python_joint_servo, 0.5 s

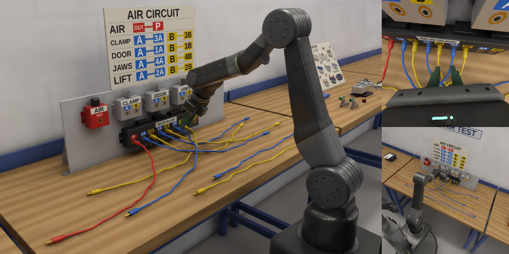R joints -8 31 81 7 39 -14, 663 38 99, 48 15 -86, 31 -95 0, 26. Torso joints 353. Base. Camera -362 846 555, 73 -59 -34, -64 -77 -1
arm.servo_j([-0.141, 0.537, 1.409, 0.129, 0.679, -0.250])
arm.gripper.move(0.026)
torso.move(0.353)
base.move(0.000, 0.000, 0.000)

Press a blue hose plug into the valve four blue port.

arm.servo_j([-0.098, 0.401, 1.568, 0.478, 0.839, -1.026])
